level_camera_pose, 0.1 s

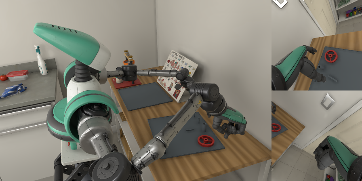R 265 493 602, 0 100 -1, 96 1 28, 0, tips 21 44 80, 17 48 124, 6 44 74, -10 40 66, -23 39 60. L 286 659 1014, -1 100 -1, -83 0 56, 96, tips 15 9 123, 24 -104 125, 6 -103 125, -10 -40 66, -21 -39 59. Base. Camera 816, -4 44 90, 100 8 0
R566623400500600499596501528000t500500500i500500500m500500500r500500500l500500500 L571665504499600499417500556096t500500500i500500500m500500500r500500500l500500500 B500500500

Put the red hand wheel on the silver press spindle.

R566623401i500499501 L576674494500600499417500556096r500500499
